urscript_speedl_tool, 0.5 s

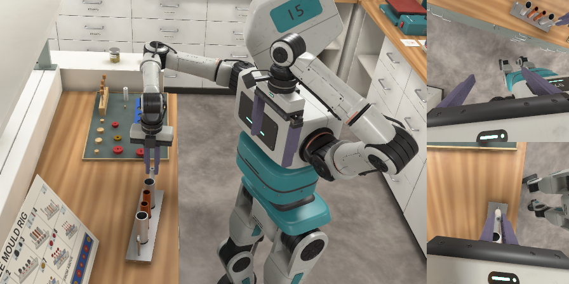R -128 1044 1229, 0 100 0, 100 0 -4, 17. L 192 715 957, 0 100 0, -47 0 88, 128. Base. Camera 1169, 4 60 80, 100 -7 0

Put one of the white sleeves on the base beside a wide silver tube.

speedl(in_tool([0.000, 0.000, 0.094, 0.00, 0.00, 0.00]), a=5) # right
rq_move(255) # right
speedl(in_tool([0.000, 0.000, 0.000, 0.00, 0.00, 0.00]), a=5) # left
rq_move(0) # left
set_base([0.000, 0.000, 0.000])
